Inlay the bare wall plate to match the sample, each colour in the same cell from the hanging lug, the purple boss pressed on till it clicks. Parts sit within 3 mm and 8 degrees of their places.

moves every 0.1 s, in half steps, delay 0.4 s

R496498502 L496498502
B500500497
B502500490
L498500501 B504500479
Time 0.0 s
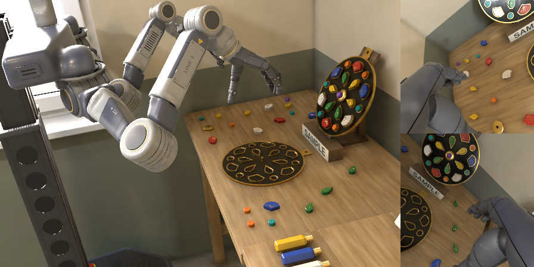C528 R520608503500600500594500533096t515488623i521606624m504606625r487607622l472604602e460605445 L490622601500600500406500467096t515512623i521394624m504394625r487393622l472396602e427620550

B505500469
B506500459
B508500450
B509500443
B510500436
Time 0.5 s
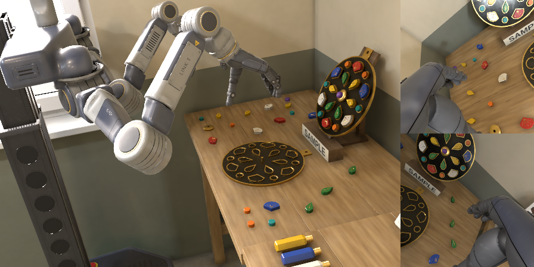C528 R519608498500600500596500529096t515488623i521606624m504606625r487607622l472604602e457605443 L493622596500600500404500472096t515512623i521394624m504394625r487393622l472396602e428620549

B511500431
B512499426
B512499423
B512500422
L496498502 B512500423
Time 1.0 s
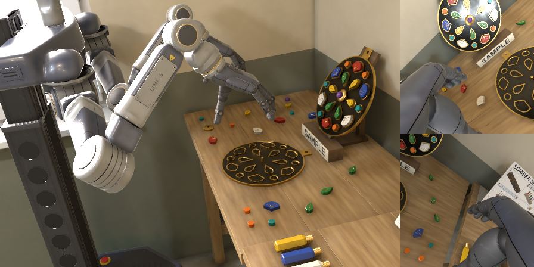C528 R510608470500600500600500508096t515488623i521606624m504606625r487607622l472604602e439605430 L505622572500600500400500493096t515512623i521394624m504394625r487393622l472396602e431620540

B512499424
B512499426
B511500430
B510500436
B509500444
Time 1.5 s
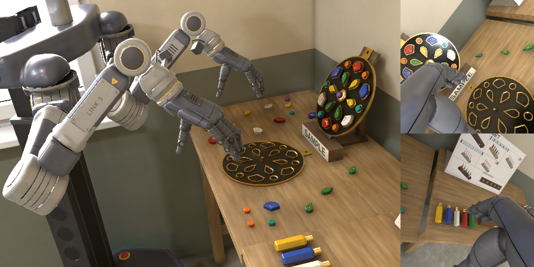C528 R488608436500600500598500478096t515488623i521606624m504606625r487607622l472604602e409605419 L513622535500600500402500522096t515512623i521394624m504394625r487393622l472396602e433620527

B508500451
B506500459
B505500469
R499498503 B503500480
B501500490
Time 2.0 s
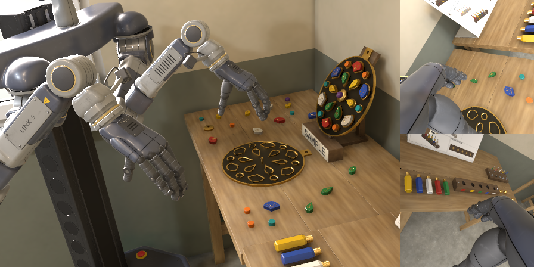C528 R463608414500600500589500455096t515488623i521606624m504606625r487607622l472604602e381605417 L512622503500600500411500545096t515512623i521394624m504394625r487393622l472396602e432620515

hold
hold
hold
hold
hold
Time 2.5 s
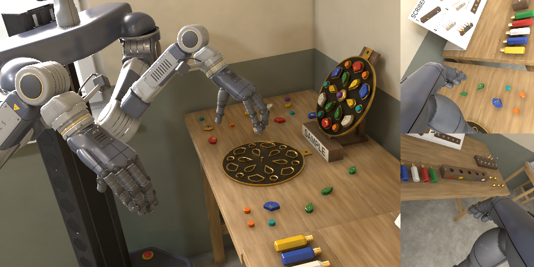C528 R453608408500600500585500447096t515488623i521606624m504606625r487607622l472604602e369605418 L509622493500600501415500553096t515512623i521394624m504394625r487393622l472396602e430620510

Lm500502500
Li498500500m500519499r500511501l500502501
Li496500500m500544485r500542494l502524507
Li495500500m501556462r502564467l506554496
Li496500500m502543456r503553447l507562468
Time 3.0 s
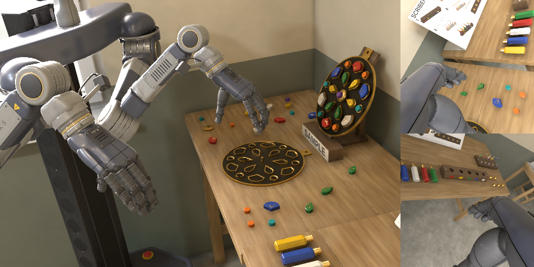C528 R453608408500600500585500447096t515488623i521606624m504606625r487607622l472604602e369605418 L509622493500600500415500553096t515512623i521394624m504394625r487393622l472396602e430620510

Lm502520467r502525453l504540454
Lm501505486r501504475l502513464
Lm501501493
Lt500499500i500503501m500500495r500500497l501499494
L499510498500502500500t500491501i500514501
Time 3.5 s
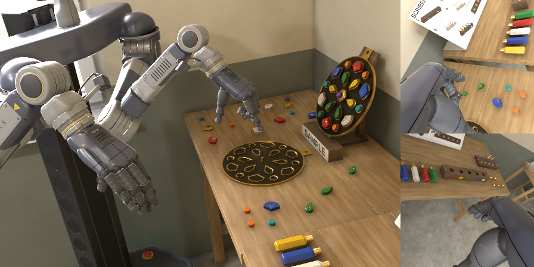C528 R453608408500600500585500447096t515488623i521606624m504606625r487607622l472604602e369605418 L509622493500600500415500553072t515512623i516395624m505454586r490460582l478458588e430620510

L500528491500506500500t500488501i500516501l500500497
L502552481500512500500t500485501i500514500
L501576471500518500500t500487500i500512500
L502596462500522500500t500487500i500514500e489552528
L504608456497524499500t500487500i500513500e490552531
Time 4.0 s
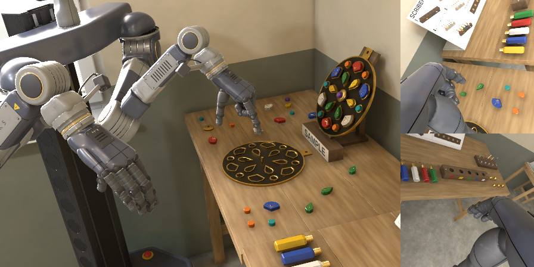C528 R453608408500600500585500447096t515488623i521606624m504606625r487607622l472604602e369605418 L509625492500600501416500555058t515505624i515407625m506457574r490460566l479461560e430622511

L503614454497526499500t500488500i500512500e496552533
L502616453499526498500t500490500i500504500e504550531
L504608456498524501500t500491500i500504500e508542527
L502594463498520501500t500502500e512532521
L502570472497516499500t501493499i501512498m500500499r500500498l501500498e510522515
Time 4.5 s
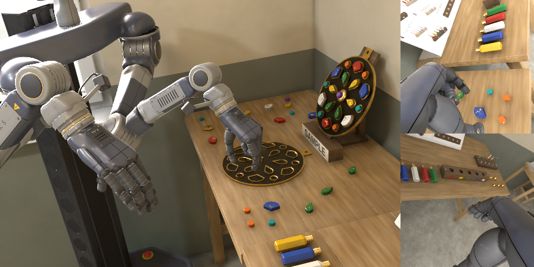C528 R453608408500600500585500447096t515488623i521606624m504606625r487607622l472604602e369605418 L510649482500600501428499569031t515487624i515424625m506457574r490460566l478461560e428632516

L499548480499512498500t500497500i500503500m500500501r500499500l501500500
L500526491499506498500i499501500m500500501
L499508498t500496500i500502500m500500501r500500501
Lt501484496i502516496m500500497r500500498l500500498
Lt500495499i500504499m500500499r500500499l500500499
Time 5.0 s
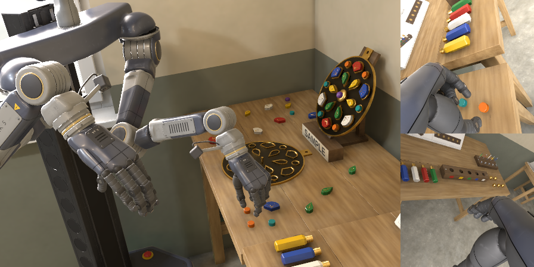C528 R453608408500600500585500447096t515488623i521606624m504606625r487607622l472604602e369605418 L511674471499600501442499582018t516478624i516434625m506457573r490460565l479461559e430642523

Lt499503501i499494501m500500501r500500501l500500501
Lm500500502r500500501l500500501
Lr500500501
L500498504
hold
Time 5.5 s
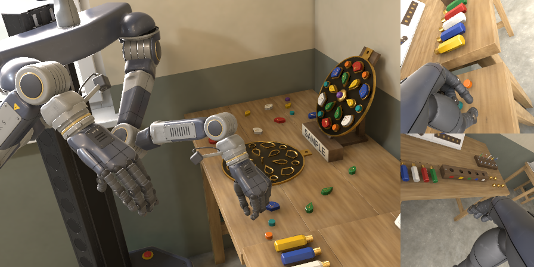C528 R453608408500600500585500447096t515488623i521606624m504606625r487607622l472604602e369605418 L511677470500600500444500583002t516467622i517442623m506457573r490460565l479461559e430644524

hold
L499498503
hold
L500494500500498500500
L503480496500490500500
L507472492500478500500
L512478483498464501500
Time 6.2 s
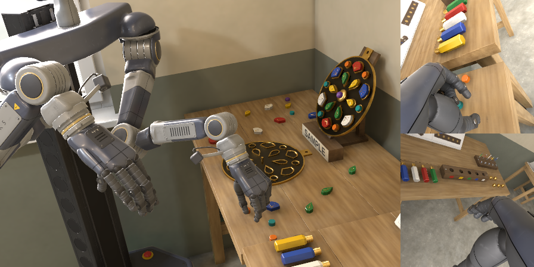C528 R453608408500600500585500447096t515488623i521606624m504606625r487607622l472604602e369605418 L511676470500600500444500583015t515475625i515432625m506457574r490460566l479461560e430644524

L518492478500452500500
L521498474500442500500
L522498472499436498500
L523498469499434498500
L524502471500436500500
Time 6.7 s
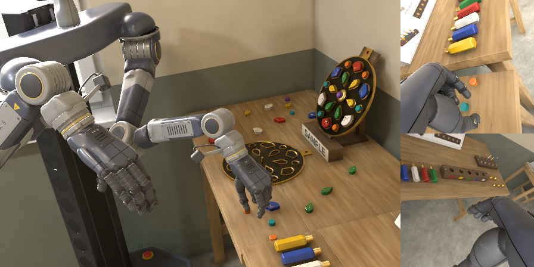C528 R453608408500600500585500447096t515488623i521606624m504606625r487607622l472604602e369605418 L513672468499600500431500572015t515475625i515432625m506457574r490460566l479461560e430641521

L521508474500442500500
L519512480499452498500e542470480
L514514487499466498500
L506514493499478498500
L502508499
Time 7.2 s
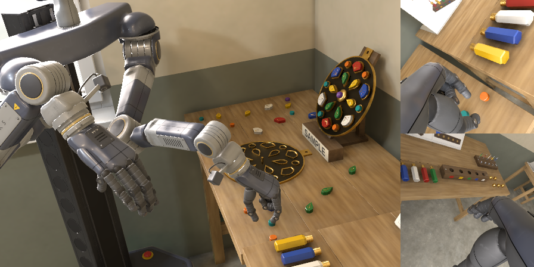C528 R453608408500600500585500447096t515488623i521606624m504606625r487607622l472604602e369605418 L519673459499600500402499522015t515475625i515432625m506457574r490460566l479461560e434633516

L499502503498496501500
hold
hold
L500518500
L501534497t500494500i499503500
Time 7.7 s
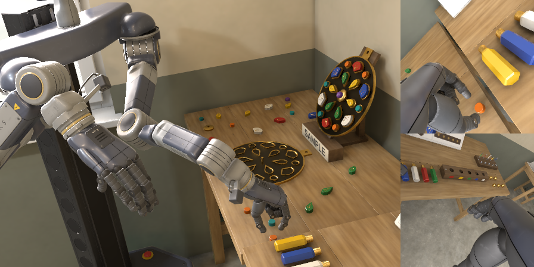C528 R453608408500600500585500447096t515488623i521606624m504606625r487607622l472604602e369605418 L522676456500600500400501493015t515475625i515432625m506457574r490460566l479461560e442629513

L503532501t501493500i500504500
L501518502t500493500i500504500
Lt500494500i500505500
L497500504t500495499i500504500
Lt500495499i500505500
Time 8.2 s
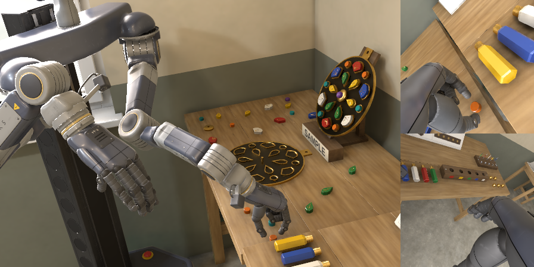C528 R453608408500600500585500447096t515488623i521606624m504606625r487607622l472604602e369605418 L522680455500600500400500492014t515474625i515432625m506457574r490460566l479461560e443630513

Li501504499
L499498503t501490497i502511497m500500497r500500498l500500498
L499490503t502483494i503516494r500500497l501500497
L501478506t502482494i503516494m500500497
L507466519500498500500t502482494i503517494m500500497r500500497l501499497
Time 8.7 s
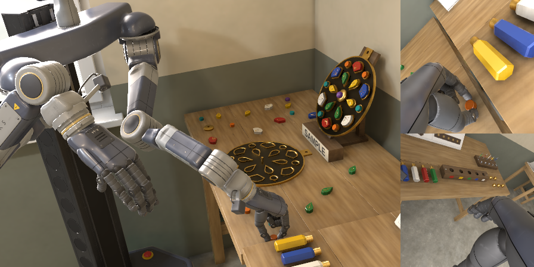C528 R453608408500600500585500447096t515488623i521606624m504606625r487607622l472604602e369605418 L522683455500600500400500492004t515466625i515437626m506457574r490460566l479461560e444631514

L512464539500494500500m500500497r500500497
L523466567500488500500i501516494m500500497l500500498e483502501
L532472591500484500500m500500497r500500497l500500498
L538480608500480500500
L541488618500478500500m500500497r500499497l500499498
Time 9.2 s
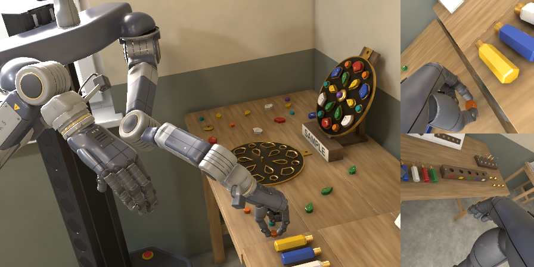C528 R453608408500600500585500447096t515488623i521606624m504606625r487607622l472604602e369605418 L523679456500600500400500492002t515465624i517438625m506457571r490460563l479461557e443630513

L542494620502478499500e507516510
L542498620503478501500m500500497r500499498l500499498e512512507
L543498619500478500500e521514508
L544498621500478500500e526512508
L542500620500478500500m500499499r499499499l500499499e532508507
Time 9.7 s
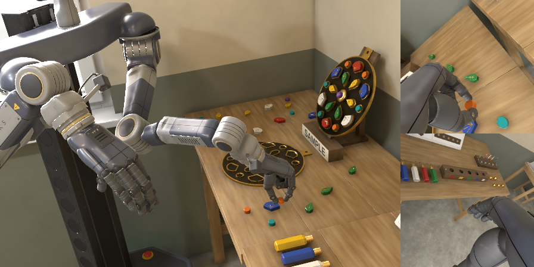C528 R453608408500600500585500447096t515488623i521606624m504606625r487607622l472604602e369605418 L532672481500600499403500476002t515465624i515438625m506457567r490460559l479460553e439634516

L541500618502478499500e537508507
L537504606502480499500e539508508
L531510589500484500500t503482494m500499499r500498499e535506508
L522516565500488500500
L514516542500492500500
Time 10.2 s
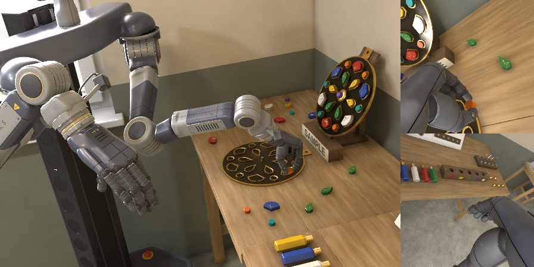C528 R453608408500600500585500447096t515488623i521606624m504606625r487607622l472604602e369605418 L544672514500600499410499456003t515465624i515438625m507456564r490459557l478459551e445638518

L508518521
L501518506
L499510503
L499502503
hold
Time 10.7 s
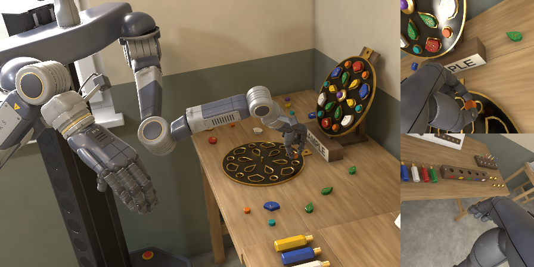C528 R453608408500600500585500447096t515488623i521606624m504606625r487607622l472604602e369605418 L552675535500600500417499444003t515465624i515438625m507455562r490457556l478458551e453640520

hold
L498506501
L498514501
L498516501
L499512503t502487496i502513496
L499508503t501495499i501504499
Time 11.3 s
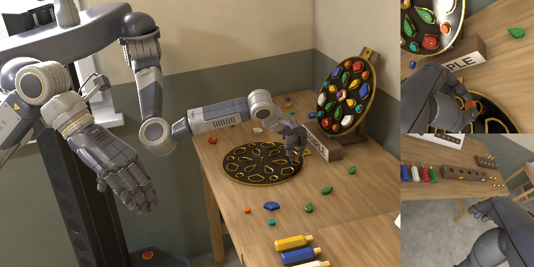C528 R453608408500600500585500447096t515488623i521606624m504606625r487607622l472604602e369605418 L552678536500600500417500444003t515465624i515438625m507455562r490457556l478458551e453641521

Lt500501500i500499500
L499504503500500500500t500502500i500497500
Lt500503500i500496500
Lt500503499i500495500
Lt500506499i500493500m500501505r500502504l500502504
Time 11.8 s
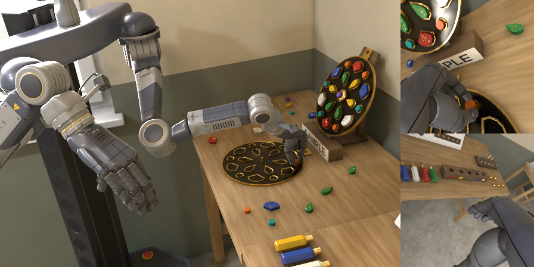C528 R453608408500600500585500447096t515488623i521606624m504606625r487607622l472604602e369605418 L552681536500600500417500444004t515466625i515438625m507455562r490457556l478458551e452642522

Lt499507499i499494500m500502507r500501503l500501503
L498500501i499497501m500501508r500502507l501502506
L498498501t500502501i500502501m500500508r500502508l501501506
L499486503t501494500i501503500m500500505r500502506
L503474501t501490499i501506499m500500502r500500502l500500502
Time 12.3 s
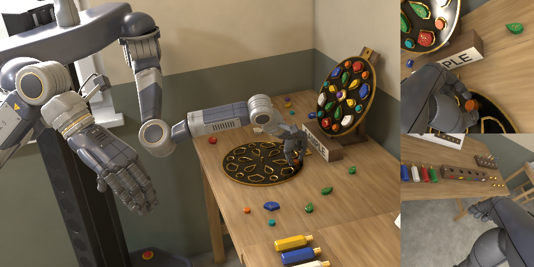C528 R453608408500600500585500447096t515488623i521606624m504606625r487607622l472604602e369605418 L552681536500600500417500444011t515470624i516433625m507455563r490457556l478458551e452643522

L508466489503508501500t500494499i500503499
L515464480506520504500t500502500i500499500m499500500r500499500
L528472465509534505500t499508501i499496501m500500501r500500501l501500501e527476487
L540482454513546505500e532476489
L550490452516554506500m500500501
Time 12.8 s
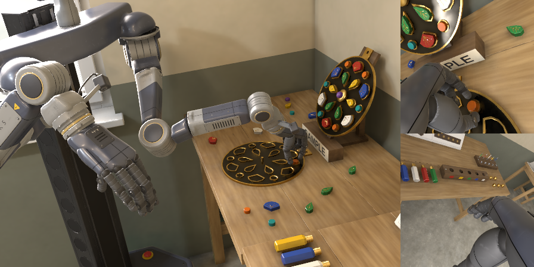C528 R453608408500600500585500447096t515488623i521606624m504606625r487607622l472604602e369605418 L552678535500600500417500445008t515468624i516434625m507457573r490460565l478461559e453641521

L555496454518560505500
L561498460519562502500
L565500469519562498500t501501500
L568502481518562496500
L568502490517562494500e552484517
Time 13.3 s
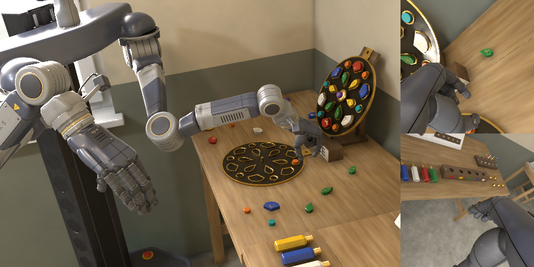C528 R453608408500600500585500447096t515488623i521606624m504606625r487607622l472604602e369605418 L561672525497599512403500476016t514475624i515431626m507457574r490460566l479461560e460636519

L565508498514556491500
L557516504512546492500
L541518507508534494500
L526516508504522494500
L512510506
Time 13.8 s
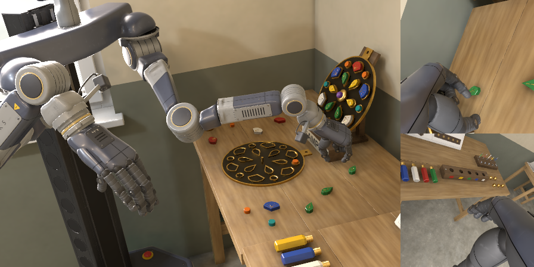C528 R453608408500600500585500447096t515488623i521606624m504606625r487607622l472604602e369605418 L581673518512595530408499540017t515476624i515431626m506457574r490460566l479461560e477631524

L502504504499504498500
hold
hold
L496518502500498500500
L495536503t500496500i500506500
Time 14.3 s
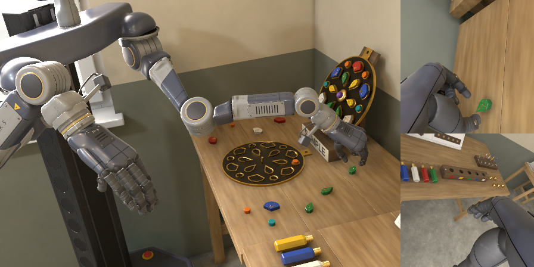C528 R453608408500600500585500447096t515488623i521606624m504606625r487607622l472604602e369605418 L590676518523592531419500559017t515476624i515431626m506457574r490460566l479461560e482632528

L496532502t500495500i500507500
L498520501
L499508503t500496500i501507500
Lt500496500i501507500
Lt500496500i501508499
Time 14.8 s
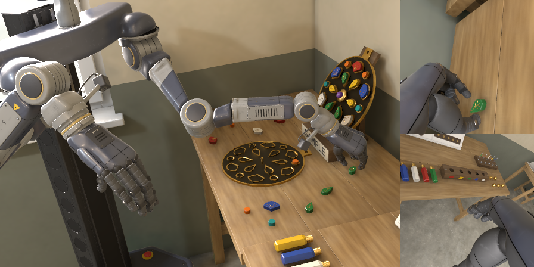C528 R453608408500600500585500447096t515488623i521606624m504606625r487607622l472604602e369605418 L590680518523592532419500559016t515475624i515432626m506457574r490460566l479461560e482633529

Lt500497499i501507498
L497502504t501490497i502512495m500500498r500500498l500500498
L497492504t501484494i503517493m500500497r500500497
L495480504t501482494i503518493l500500497
L482468509500506500500t501487496i502511496m500500497r500500497e487494486
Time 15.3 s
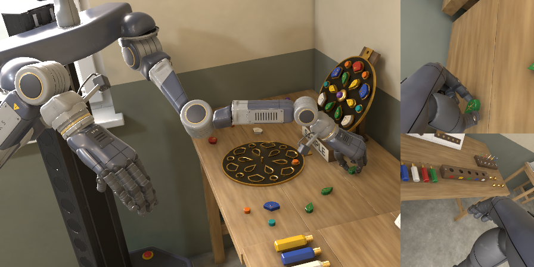C528 R453608408500600500585500447096t515488623i521606624m504606625r487607622l472604602e369605418 L590683518524592531419500559007t515470625i515439627m506457574r490460566l479461560e482634529

L461464516500516500500t500492498i501507498m500500497r500500497l501500498e471502481
L435466527500528500500t501492498m500500497l501499498
L415472536499538503500t501491498i502510497m500500497r500500497l501499498
L399480544499548503500t501489497i502512496m500500497l500500498
L389488546500552500500t501487496i502514495m500500497r500499497l500500498e447550519
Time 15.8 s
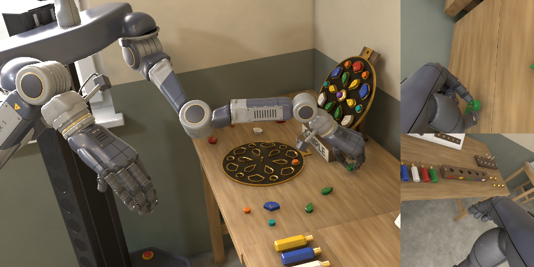C528 R453608408500600500585500447096t515488623i521606624m504606625r487607622l472604602e369605418 L588679519524592531421500561006t515470624i516441625m506456571r490460563l479460557e480634528

L385494548500554500500t501485496i502515495m500500497l500500498e452548525
L384498549501554502500t502483495i503516494m500500497r500499498l500499498e463546533
L385502551501554502500i503517494m500500497r499499498e470544539
L385502551500554504500m500499498l500499499e473540542
L385502548500554504500r499499499l500499499e479536543
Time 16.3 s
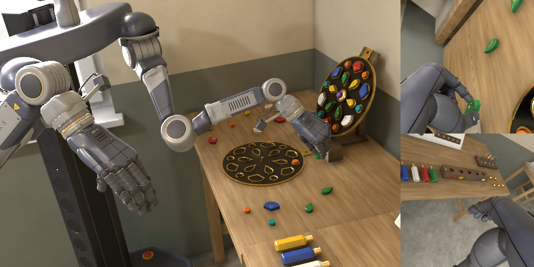C528 R453608408500600500585500447096t515488623i521606624m504606625r487607622l472604602e369605418 L562672529535592518453501588006t515470624i516441626m506456566r490459559l479460553e462647530

L390502548499552503500e479532543
L412506539499542503500e482526537
L439508529501530502500e483534557
L451510523502524504500e476548598
L454514520500520504500e471542602
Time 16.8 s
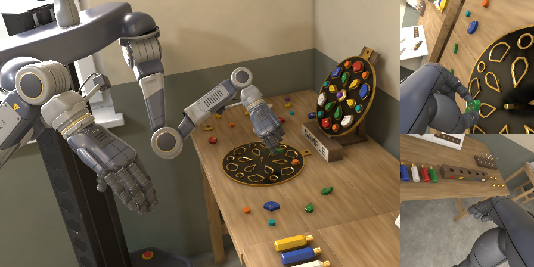C528 R453608408500600500585500447096t515488623i521606624m504606625r487607622l472604602e369605418 L534672540540592501497500600006t515470624i516441626m507455563r490458556l478458552e455657539

L459518517499516503500e471526578
L477518511498510501500i503516494r500499499e477514553
L492520506t501489497i501511496m500500499e482506537
L499514503t501493498i500507497e490502520
Lm500500501e497500508
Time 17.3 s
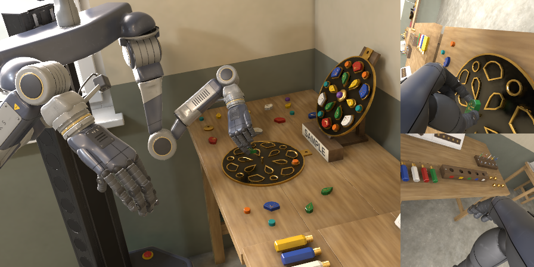C528 R453608408500600500585500447096t515488623i521606624m504606625r487607622l472604602e369605418 L516674547538592490526499597006t515470624i516441626m507455563r490458556l478458551e448667559

L499500503500500500500i501508498m500500501r500500501
Lt501492498
hold
hold
L498500501
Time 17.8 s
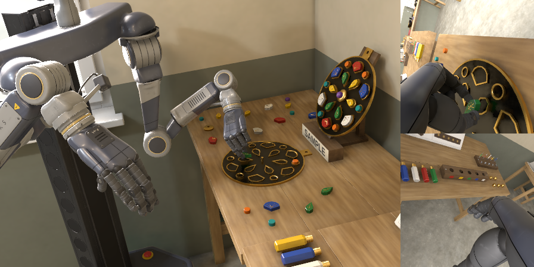C528 R453608408500600500585500447096t515488623i521606624m504606625r487607622l472604602e369605418 L513678548537592488530500595007t516470624i516441625m507455562r490457556l478458551e443669569

hold
L498500501
hold
hold
L498506505500504500500
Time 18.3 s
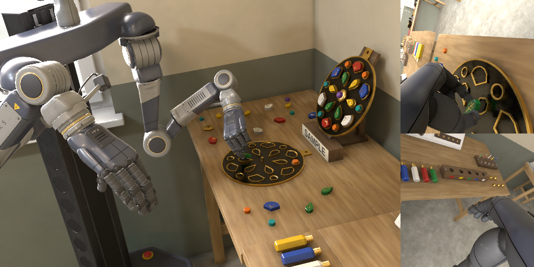C528 R453608408500600500585500447096t515488623i521606624m504606625r487607622l472604602e369605418 L513678548537592488531500595007t516470624i515440626m507455563r490457557l478458551e443669569

L496512506500508500500
L497512504
L499512503t500494499i501506498
L499508503t500498500i500502500
L499504503t500501500i500499500
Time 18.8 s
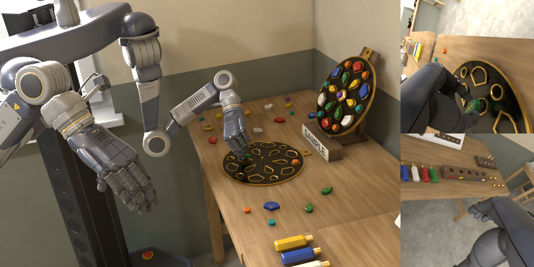C528 R453608408500600500585500447096t515488623i521606624m504606625r487607622l472604602e369605418 L512679548537592488532500595007t516470624i515440626m507455563r490457557l478458551e443669569

Lt500502500i500498500
Lt500503500i499497500
Lt500504500i499495500
Lt500506500i499491500m500501505r500500503l501502502
Lt500503500i500490499m500500505r500500504l500501503
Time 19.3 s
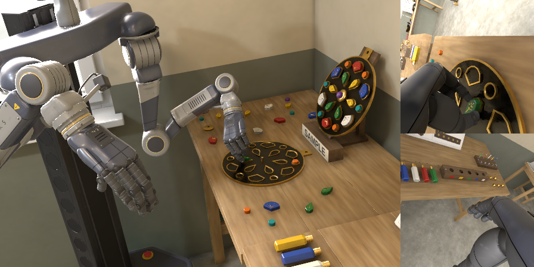C528 R453608408500600500585500447096t515488623i521606624m504606625r487607622l472604602e369605418 L512681549537592487534500594008t516471624i515439626m507455563r490457557l478458551e441670572

Lt500499500m500501507r500501505l501502506
L500498500i500495499m500499504r500501503l500501504
L498486501t500497500i500499500m500501506r500502506l501501505
L499474503t500495499i500504499m500501504r500500502l500500502
L502466510501490502500t500498499i500503500m500500502r500500502l500500502
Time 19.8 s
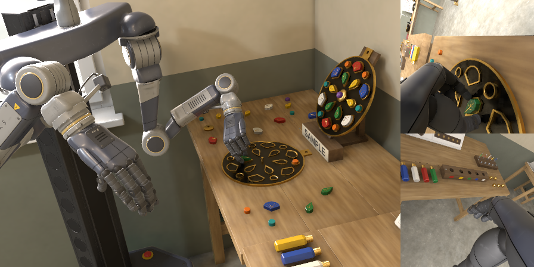C528 R453608408500600500585500447096t515488623i521606624m504606625r487607622l472604602e369605418 L512681549537592487534500594017t515477624i515433625m507456567r490457559l479460553e441670572

L507466519500478504500t500504500i500499500m500500501r500501501l500500501e524496480
L513474532502464508500t500509501i500494501r500501501e516498492
L518484542502452510500r500501501
L521490550499442512500r500500501
L522496556498436514500
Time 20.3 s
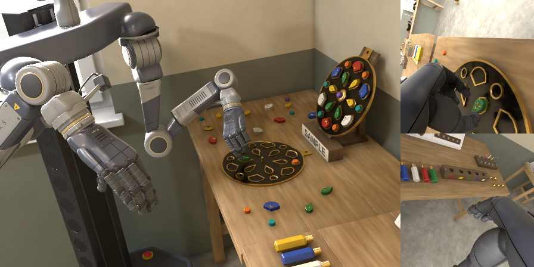C528 R453608408500600500585500447096t515488623i521606624m504606625r487607622l472604602e369605418 L512677549536592488531500595013t516472624i515431624m507457574r490459564l478461558e445669567

L523500558498434514500
L525500557497434512500e509496487
L524498559495434513500
L524498559493434512500
L524500559492434511500
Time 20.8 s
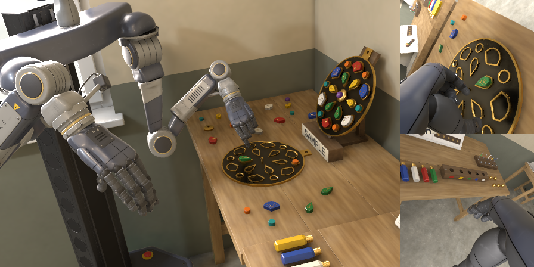C528 R453608408500600500585500447096t515488623i521606624m504606625r487607622l472604602e369605418 L517673561528596504484501599025t515481625i515425625m507456574r490460566l478461559e447669566

L524500559491432509500e524490475
L524498559488432508500e528488471
L522500560487436506500e530486475
L520508555491442504500e520488482
L516516548492450502500e509492487
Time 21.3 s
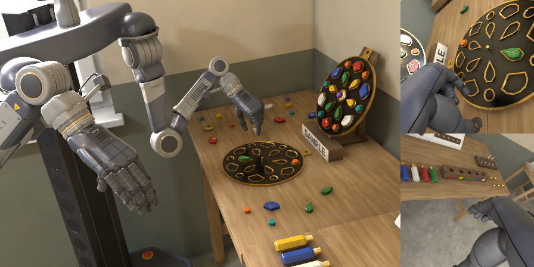C528 R453608408500600500585500447096t515488623i521606624m504606625r487607622l472604602e369605418 L524673579508599510424500565025t515481625i515425625m507456574r490460566l478461559e453667559

L511518532494466501500
L508516521496478500500
L503510512
L500502504500498500500
hold
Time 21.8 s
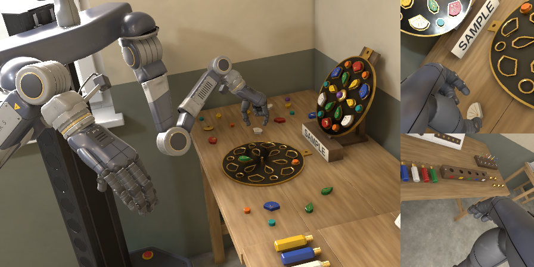C528 R453608408500600500585500447096t515488623i521606624m504606625r487607622l472604602e369605418 L529674592500600502402500518025t515481625i515425625m507456574r490460566l478461559e458664555

hold
L498518501
L498536501t500494500i500504500
L498532501t500493500i500505500
L501518502
